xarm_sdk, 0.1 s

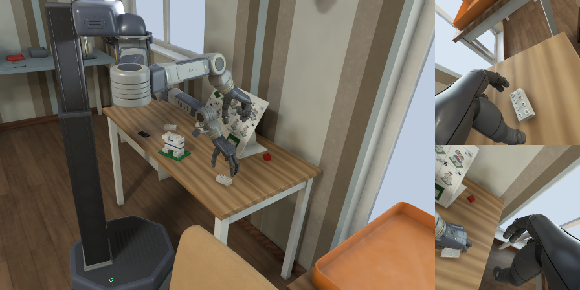R 403 -341 323, 0 0 -100, 99 10 0, 53, tips 15 13 124, 24 81 125, 6 81 125, -10 40 66, -21 39 60. L 418 -250 58, 0 0 -100, -53 85 0, 85, tips 15 3 124, 23 -97 125, 6 -97 126, -10 -40 66, -21 -39 59. Base. Camera -90 -1272 765, 37 80 -46, 92 -39 6
right.set_servo_cartesian([402.8, -341.4, 323.2, 179.9, 0.0, 95.9])
right.set_gripper_position(467)
right.move_thumb(15.4, 12.9, 124.1)
right.move_index(23.5, 80.6, 125.0)
right.move_middle(6.5, 80.6, 124.9)
right.move_ring(-9.7, 40.2, 65.9)
right.move_little(-21.1, 38.9, 59.7)
left.set_servo_cartesian([418.4, -249.8, 57.9, 179.8, 0.0, -148.0])
left.set_gripper_position(752)
left.move_thumb(15.1, 3.2, 124.3)
left.move_index(23.4, -97.0, 125.5)
left.move_middle(6.1, -96.6, 125.6)
left.move_ring(-9.8, -40.1, 65.9)
left.move_little(-21.1, -39.3, 59.3)
base.move(0.0, 0.0, 0.0)

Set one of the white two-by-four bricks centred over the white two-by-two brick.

right.set_servo_cartesian([402.9, -341.4, 323.2, 180.0, 0.0, 95.9])
right.set_gripper_position(465)
right.move_thumb(15.4, 12.6, 124.1)
right.move_index(23.5, 80.9, 125.0)
right.move_middle(6.5, 80.8, 124.8)
right.move_ring(-9.7, 40.3, 65.7)
right.move_little(-21.3, 39.3, 59.3)
left.set_servo_cartesian([418.5, -251.1, 57.0, 179.8, 0.0, -148.0])
left.set_gripper_position(736)
left.move_thumb(15.2, 0.1, 124.3)
left.move_index(23.4, -94.6, 125.5)
left.move_middle(6.1, -94.6, 125.6)
left.move_ring(-9.9, -40.0, 65.9)
left.move_little(-20.8, -38.9, 58.9)
